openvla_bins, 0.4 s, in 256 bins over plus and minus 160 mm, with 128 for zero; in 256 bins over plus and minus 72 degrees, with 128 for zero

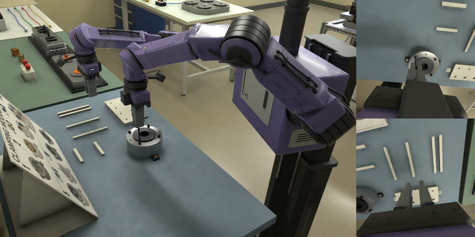R -326 -101 1194, -2 84 54, -55 -46 70, 22. L -125 12 997, -2 85 53, -47 -47 74, 4. Base. Camera 680, 2 -85 -53

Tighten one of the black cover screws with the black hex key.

128 128 128 128 128 128 59 129 128 129 126 204 177 0 128 128 128
